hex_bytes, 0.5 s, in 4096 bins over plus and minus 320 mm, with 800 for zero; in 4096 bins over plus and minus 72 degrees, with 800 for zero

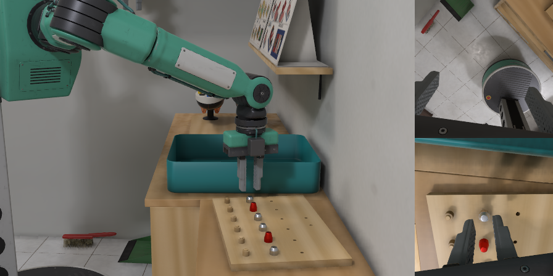R 93 376 1071, 0 100 0, 97 0 26, 23. L -298 -7 2096, 0 100 0, 55 0 -84, 110. Base. Camera 431, 0 24 97, 100 0 0

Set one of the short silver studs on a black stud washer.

80E801812800800800CB1800800800800800800000800800800
